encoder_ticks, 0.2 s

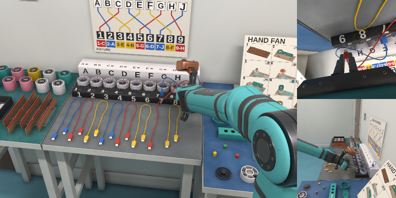R joints 17 -1 123 -97 17 107, 721 -276 871, 70 -53 -48, 60 80 0, 13. Base. Camera -111 387 1607, 70 -39 -59, -49 -87 0
2247,2040,3447,941,2244,3267,13,0,0,2048

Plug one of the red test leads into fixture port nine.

2248,2042,3449,928,2244,3281,0,0,0,2048
